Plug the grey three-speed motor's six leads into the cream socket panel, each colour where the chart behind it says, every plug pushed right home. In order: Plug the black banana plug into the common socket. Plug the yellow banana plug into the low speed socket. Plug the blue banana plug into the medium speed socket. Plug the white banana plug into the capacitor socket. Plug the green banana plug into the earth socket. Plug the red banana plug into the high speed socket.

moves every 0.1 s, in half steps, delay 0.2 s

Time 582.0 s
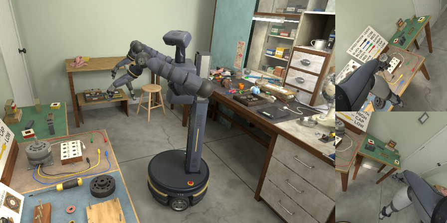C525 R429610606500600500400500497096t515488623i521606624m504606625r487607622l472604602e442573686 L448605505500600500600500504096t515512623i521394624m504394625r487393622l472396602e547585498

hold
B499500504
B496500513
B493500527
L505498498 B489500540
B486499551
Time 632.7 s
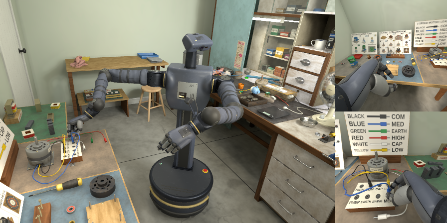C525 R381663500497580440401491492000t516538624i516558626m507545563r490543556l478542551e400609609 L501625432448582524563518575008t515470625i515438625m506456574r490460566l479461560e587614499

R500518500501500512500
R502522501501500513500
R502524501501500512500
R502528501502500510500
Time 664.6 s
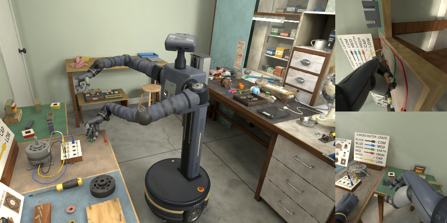C525 R371625573508582443409482462008t515530624i515563625m506543574r490540566l478539559e422599684 L398676518517559421597502522000t515464624i516442626m507456564r490459557l479459552e475633511

L499460493517494510500t502487496i502514495m500499499r500499499l500500499
L498462484521494512500t502489497i501512496l500500499
L496466474525494513500i502512496
L493472466528492515500
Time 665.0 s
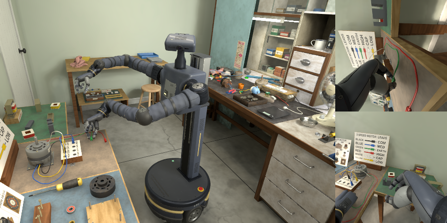C525 R371625573508582443409482462008t515530624i515563625m506543574r490540566l478539559e422599684 L398671518516566427597504525000t515464624i516443626m507455563r490458556l478458551e476631508

L492478464531490518500
L493482462531490518500
L494480460531492518500
L494480460531492518500
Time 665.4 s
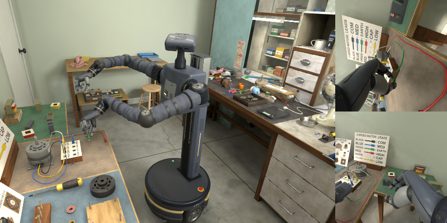C525 R371625573508582443409482462008t515530624i515563625m506543574r490540566l478539559e422599684 L397665512511582443594510532001t515465625i516443626m507455563r490457556l478458551e480631500

L494482460532492516500e524500465
L495482463530492516500
L495480463529490517500
L494484460531490518500
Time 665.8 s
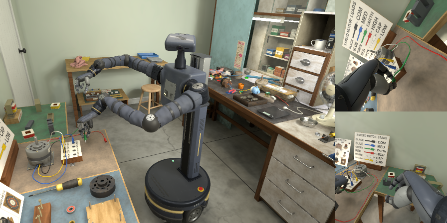C525 R371625573508582443409482462008t515530624i515563625m506543574r490540566l478539559e422599684 L395662504502594465590513541001t515465625i516443626m507455563r490457556l478458551e486632491

L495484458531492518500
L495486458531492518500
L494488460531492518500
L494486460531490518500
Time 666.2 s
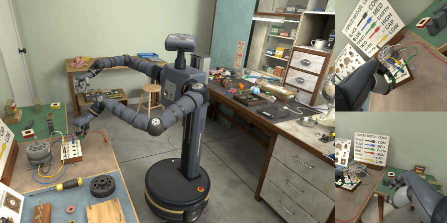C525 R371625573508582443409482462008t515530624i515563625m506543574r490540566l478539559e422599684 L393658496491599488585514551001t515465625i516443626m507455563r490457556l478458551e492634486

L494486460532490516500
L494486460531492518500
L495490463529492517500
L497498468528492517500e523512488
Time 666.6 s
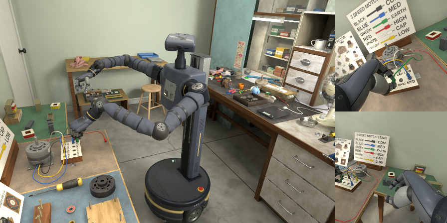C525 R371625573508582443409482462008t515530624i515563625m506543574r490540566l478539559e422599684 L391655488478597511579512560001t515465625i516443626m507455563r490457556l478458551e497637482

L498506475528492517500
L500520485525492513500
L501526492519494511500
L501522498514496508500
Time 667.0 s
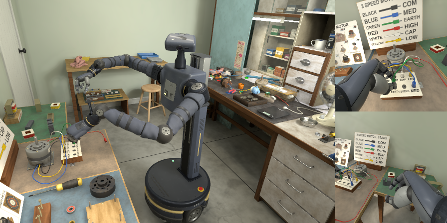C525 R371625573508582443409482462008t515530624i515563625m506543574r490540566l478539559e422599684 L390654482464588530574508567001t515465625i516443626m507455563r490457556l478458551e502640480

L500514500508498506500
L500506500t503488496i502511496
L500502500502500501500
hold
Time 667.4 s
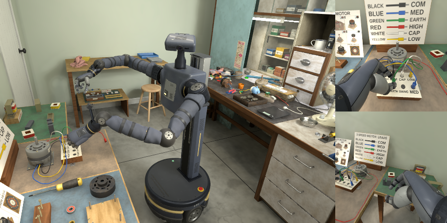C525 R371625573508582443409482462008t515530624i515563625m506543574r490540566l478539559e422599684 L389658481457582538572504570001t515465625i516443626m507455563r490457556l478458551e505645480

hold
L502498501
L502500501
L501502498497500501500
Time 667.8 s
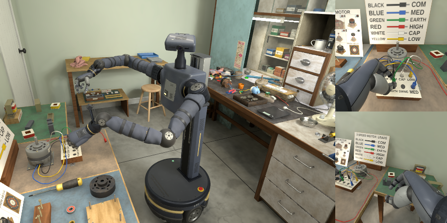C525 R371625573508582443409482462008t515530624i515563625m506543574r490540566l478539559e422599684 L389659481457581539571504570001t515464624i516443626m507455563r490457556l478458551e505645480

L501506498
L501510498497500503500
L501512498
L500512500
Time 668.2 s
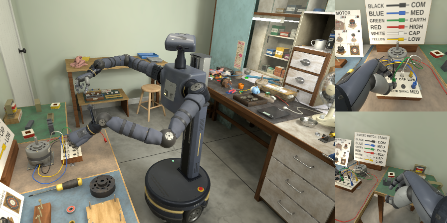C525 R371625573508582443409482462008t515530624i515563625m506543574r490540566l478539559e422599684 L390659481457582538572505570001t515464624i516443626m507455563r490457556l478458551e506646480

L500510500
L500508500
L500508500t502488496i502513496
Lt501485495i502515495
